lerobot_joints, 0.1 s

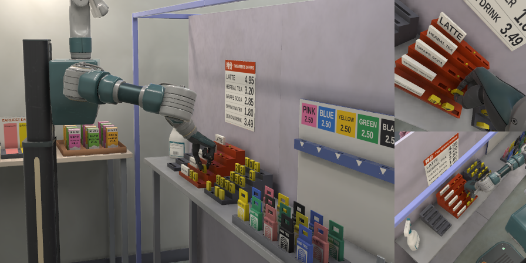R joints 81 31 -104 118 35 -72 88, 483 21 68, 2 0 -100, 98 21 2, 1, tips 15 36 124, 16 58 126, 6 45 63, -10 43 56, -22 42 50. Torso joints 623. Base. Camera 218 -1996 519, 12 98 -16, 99 -12 0
{"j1.pos": 81.5, "j2.pos": 31.4, "j3.pos": -104.3, "j4.pos": 118.4, "j5.pos": 34.9, "j6.pos": -72.4, "j7.pos": 88.1, "grip.pos": 1, "thumb_x.pos": 15.5, "thumb_y.pos": 35.6, "thumb_z.pos": 124.5, "index_x.pos": 16.2, "index_y.pos": 58.4, "index_z.pos": 125.9, "middle_x.pos": 6.3, "middle_y.pos": 44.9, "middle_z.pos": 63.0, "ring_x.pos": -10.2, "ring_y.pos": 43.0, "ring_z.pos": 55.6, "little_x.pos": -22.1, "little_y.pos": 41.8, "little_z.pos": 50.5, "t1.pos": 623.4, "forward.pos": 0.0, "left.pos": 0.0, "turn_left.pos": 0.0}

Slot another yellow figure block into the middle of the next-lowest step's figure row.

{"j1.pos": 81.5, "j2.pos": 31.4, "j3.pos": -104.3, "j4.pos": 118.4, "j5.pos": 35.0, "j6.pos": -72.4, "j7.pos": 88.1, "grip.pos": 3, "thumb_x.pos": 15.5, "thumb_y.pos": 33.6, "thumb_z.pos": 124.4, "index_x.pos": 16.2, "index_y.pos": 60.4, "index_z.pos": 125.9, "middle_x.pos": 6.3, "middle_y.pos": 44.4, "middle_z.pos": 63.2, "ring_x.pos": -10.4, "ring_y.pos": 42.4, "ring_z.pos": 55.8, "little_x.pos": -21.7, "little_y.pos": 41.8, "little_z.pos": 50.4, "t1.pos": 623.4, "forward.pos": 0.0, "left.pos": -0.2, "turn_left.pos": 0.0}
